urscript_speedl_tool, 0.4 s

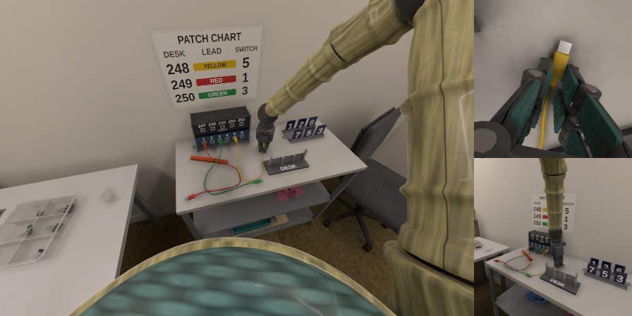R 140 588 621, 5 98 16, 95 0 -31, 13. Camera 610, 0 73 68, 100 0 0

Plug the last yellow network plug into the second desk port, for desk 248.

speedl(in_tool([0.022, -0.012, -0.159, 0.13, 0.18, -0.11]), a=5)
rq_move(254)
